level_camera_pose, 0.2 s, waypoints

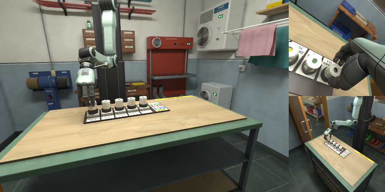R -268 205 650, 0 100 0, 18 0 -98, 46, tips 20 23 149, 31 89 150, 8 89 150, -14 48 80. Base. Camera 300, 0 27 96, 100 2 0
R433551413500600500518500402046t500500500i500500500m500500500r500500500 B500500500

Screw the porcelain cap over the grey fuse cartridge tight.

R433551413500600500543500410046m500501500r500500499
